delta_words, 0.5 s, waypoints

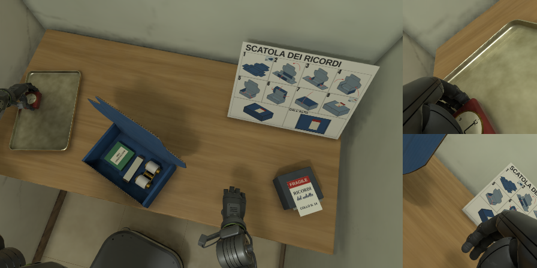R 70 855 86, 2 98 21, 9 -21 97, 26, tips 12 20 105, 18 58 105, 3 59 105, -11 59 102, -23 61 92. L -667 966 487, 5 100 -1, -1 -1 -100, 64, tips 14 -2 105, 18 -79 106, 3 -79 105, -10 -79 102, -23 -78 90. Base. Camera 1769, -1 94 33, 100 1 0

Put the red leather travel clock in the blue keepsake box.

R right 0 close 1t500500500m500501499r500501499l500500500 L up 14 tipaway 0 close 15t497476498i499514500m500506500r500505500l500502501 B500500500
